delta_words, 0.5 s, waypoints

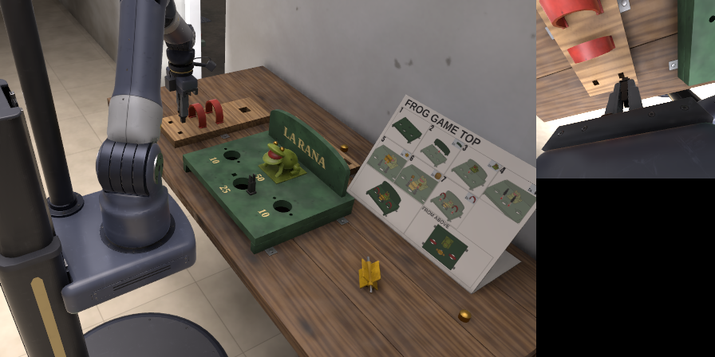R -201 723 1271, 0 100 0, 55 0 -84, 11. Base. Camera 832, 4 60 80, 100 -7 0

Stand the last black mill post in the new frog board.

R right 116 up 17 near 157 tipaway 0 close 11 B500500500
